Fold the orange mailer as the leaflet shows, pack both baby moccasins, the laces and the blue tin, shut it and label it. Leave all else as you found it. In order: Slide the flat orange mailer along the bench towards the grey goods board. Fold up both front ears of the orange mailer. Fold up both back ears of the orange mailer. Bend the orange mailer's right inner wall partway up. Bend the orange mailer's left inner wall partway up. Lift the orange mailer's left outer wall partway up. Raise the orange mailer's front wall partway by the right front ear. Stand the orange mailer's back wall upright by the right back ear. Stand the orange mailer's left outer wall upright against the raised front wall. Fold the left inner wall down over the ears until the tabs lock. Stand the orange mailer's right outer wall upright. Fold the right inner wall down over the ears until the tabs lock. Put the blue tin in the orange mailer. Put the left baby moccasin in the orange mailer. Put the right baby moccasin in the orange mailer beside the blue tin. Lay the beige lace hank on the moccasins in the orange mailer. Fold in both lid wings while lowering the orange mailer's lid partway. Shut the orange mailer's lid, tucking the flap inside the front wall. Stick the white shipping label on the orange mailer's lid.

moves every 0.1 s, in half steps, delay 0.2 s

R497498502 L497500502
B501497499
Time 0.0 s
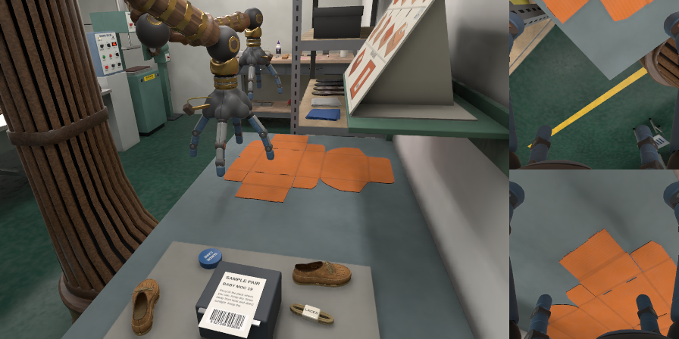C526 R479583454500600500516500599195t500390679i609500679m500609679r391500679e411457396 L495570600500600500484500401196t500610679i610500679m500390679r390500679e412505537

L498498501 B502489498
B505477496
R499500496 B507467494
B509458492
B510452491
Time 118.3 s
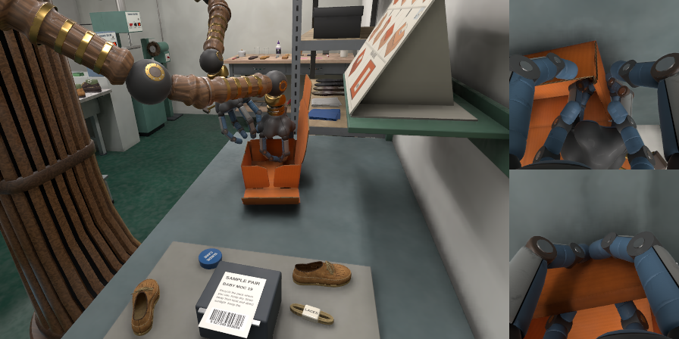C526 R515618523504599513543510411015t500483676i515490672m499518673r487511670e430532450 L488594526542590487459531586060t500540679i540500679m500460679r461500679e453473621

R495498489500508500500m494483490 L504496492485492486500t500495500i495500500m500505500r505500500
R495498489500506500500t500514493i491505495m501488495r508489498 L504498492487492485500t500495500i495500500m500505500r506500500
R495498489502506499500t500513493i492504496m501487494r512491494 L504498492487490485500t500495500i495500500m500505500r505500500
R495498486502508499500 L504498492485490486500t500495500i495500500m500505500r505500500
R493496488500508500500t500511494i492502496m500486492r512493493 L506498491485492486500t500495500i495500500m500505500r506500500e460548520
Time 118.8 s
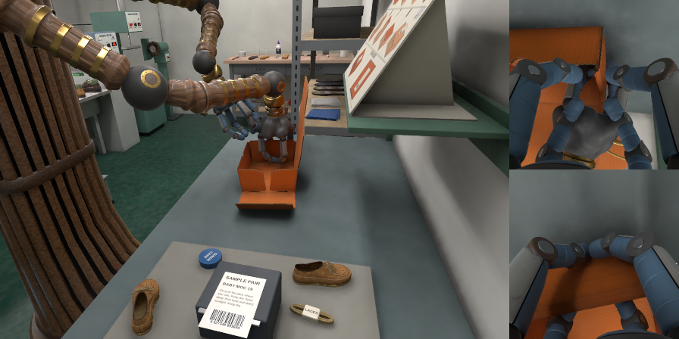C526 R515617520505599514538511408015t500483677i515490673m499518674r487510671e428535446 L489591524552583480457546578045t500531679i532500679m500467679r469500679e444484629

R493498488500506500500t500513493i489501494m499484490r515493491 L506498491485492486500t500495500i495500500m499505500r506500500
R495498489502506499500t500515492i486501492m499481488r517494489 L507498492486490488500t500495500i495500500m497504501r506500500
R495498489503506498500t500517490i483501490m499478486r520494487 L506498495488490487500t500495500i494500500m496504501r506500500
R495498494502504496500 L506498498493494490500t500495500i494500500m495503501r506500500
R495498496t500514492i480509487m497477485r519493488 L503500500t500495500i494500500m494503501r506500500
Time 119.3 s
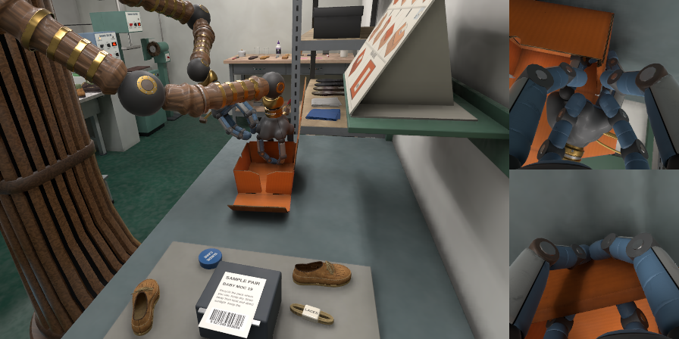C526 R514617517506599515531512406012t500485677i514491673m501517674r488510671e427538444 L491591522563573474457561566028t500523679i525500679m505476678r477500679e432498634

Rt500514492m496477485 Lt500495500i494500499m494503501r507500499
L501500502500498500500t500495500i494500499m494503501r507500499
Lt500495500i494500500m495503501r506500499
Ri480507487m495478486 Lt500495500i495500500m496503501r505500500
Lt500495500i495500500m497503501r505500500
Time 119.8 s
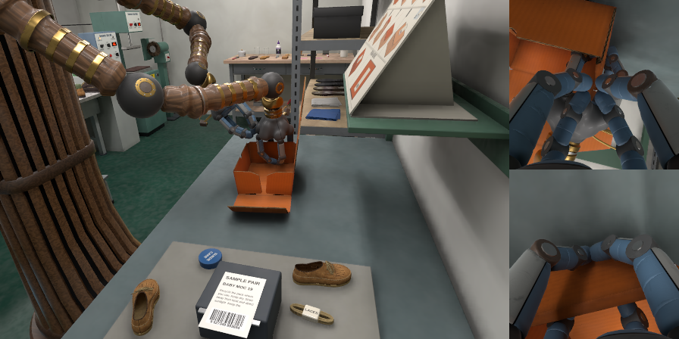C526 R514617517506599515529513405010t500487676i513492673m503516674r490510671e426539443 L491591521567569473458565563011t500515679i516500679m504485678r486500679e428503635

Ri480506487m494478486r519494487 L499498498t500494499i494500499m498504500r506500499
L503508488500492500500t500494499i493500499m498505500
L507520475500482500500m498506499r505501498
R497498500494492499500 L507526475500484500500t500495497i494499497m499503498r506501497
R495498504483482500500 L508526487501492502500t500492496i490499495m500506497r510500495
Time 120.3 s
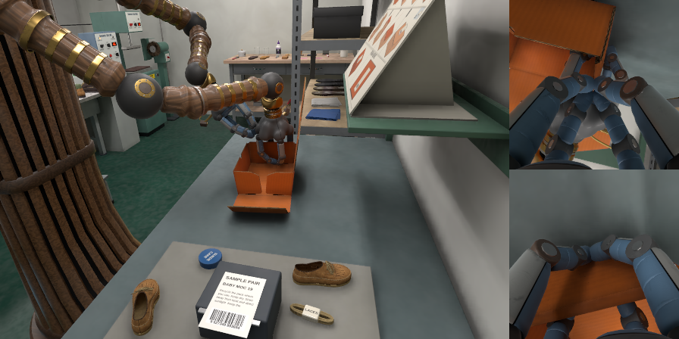C526 R514617516507599515529513405010t500487677i513492673m502516674r490510671e426539442 L492591521567569474456565562003t500511681i512501681m501489680r489499681e428505634

R495500506484482499500t500514492m494478485r520496486 L505524496e512510486
R494504505490492497500i480507487m494477484 L504524499t500489494i483500490m499513492r517501490e511508487
R494508502t501513493m494476483r521496485 L504526499t500483489i471501481m499526482r529502481e506510488
R494510499 L506532498t500478484i462502472m499535473r538503472e505512489
R494514499m493477485 L506536498501500502500t500480485i463503472m498534473r537503472e502516489
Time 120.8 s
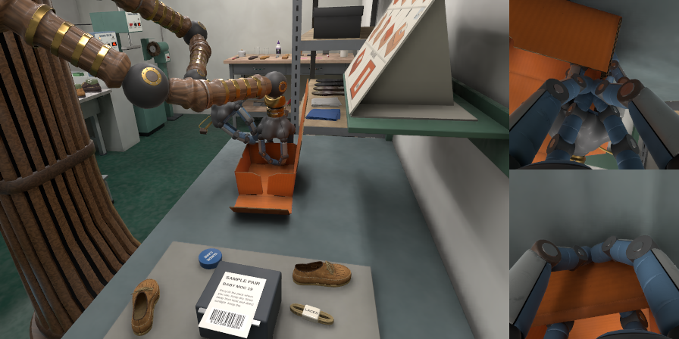C526 R514618516503600508539507408009t500488676i512494673m501517675r489509671e429534448 L493596518569569479452566558000t500506678i512498681m501488680r489497681e429513629

R494518499 L506538498t500483487i465504473m498533474r535504473e502516489
R494522499 L506538498t500489491i471505479m498528480r529505479e503514490
R494524499t500517488m499477485r517491489 Lt500486488i466506473m499534474r534506473e503512490
R494526499
Lt500491494i470506479m499530480r532507480
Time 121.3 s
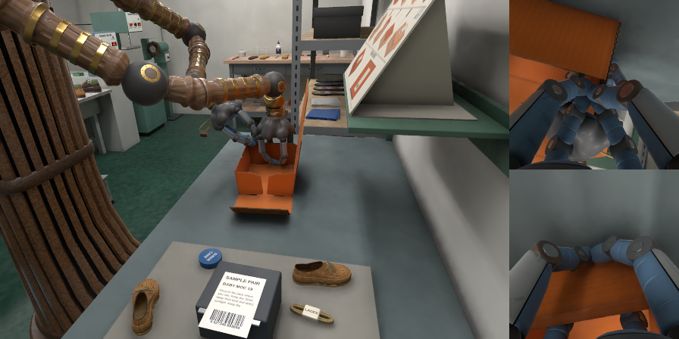C526 R514618516504600508539506408009t500488676i512495672m501516674r490509671e430533449 L493598518570568479453566558000t500500673i511495680m501486680r490494680e429515628

Lt500494497i475506484m499525485r527507485
R494524499 Lt500498500i480505489m499520489r521507490
Lt500501502i486505493m499515493r516507494
Lt500503502i488505494m499513494r513507494
Lt500504503
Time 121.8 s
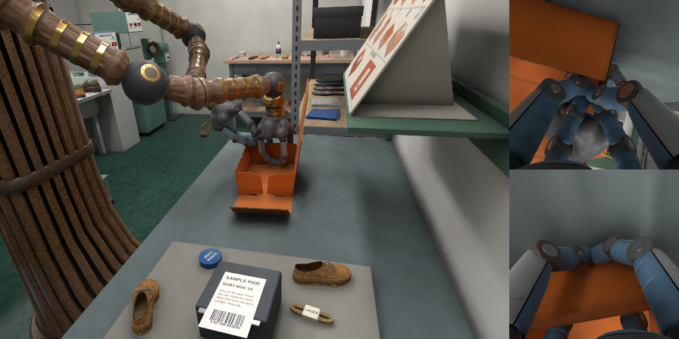C526 R514619516504600507539505408008t500488676i512495672m502516674r490509671e430533449 L493598518570568480453566558000t500498673i513495681m502485681r489493681e429515628

hold
Rt500517490i482505489m498479487r516491490
R494522499t500513492i487505492m498484491r511491494 Lt500504503i486505493m498515493r514508492
R494520499t500510494i491505495m498488493r507491496 Li484505492m498517492r516508491
R494518499t500508495i493505497m498491495r505491498 Lt500503502i483505491m498518491r517508490
Rt500507496i495505498m498493496r503491499 Lt500503502i482505490m498519490r519509489
